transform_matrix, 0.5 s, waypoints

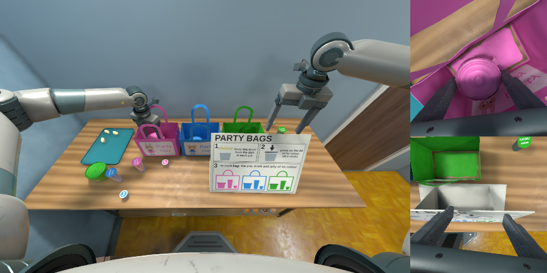R 501 -297 290, 0 0 -100, -15 -99 0, 101. L 618 279 93, 0 0 -100, -41 -91 0, 91. Base. Head 0 49. Camera 135 0 662, 66 0 -75, 0 -100 0
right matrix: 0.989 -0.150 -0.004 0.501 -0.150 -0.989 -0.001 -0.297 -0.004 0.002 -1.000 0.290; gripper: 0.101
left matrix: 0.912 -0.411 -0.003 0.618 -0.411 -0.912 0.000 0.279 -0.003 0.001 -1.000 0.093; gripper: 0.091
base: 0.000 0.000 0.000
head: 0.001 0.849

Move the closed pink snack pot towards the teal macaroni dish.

right matrix: 0.989 -0.150 -0.004 0.501 -0.150 -0.989 -0.001 -0.298 -0.003 0.002 -1.000 0.289
left matrix: 0.911 -0.411 -0.005 0.618 -0.411 -0.911 0.006 0.279 -0.007 -0.003 -1.000 0.061; gripper: 0.106
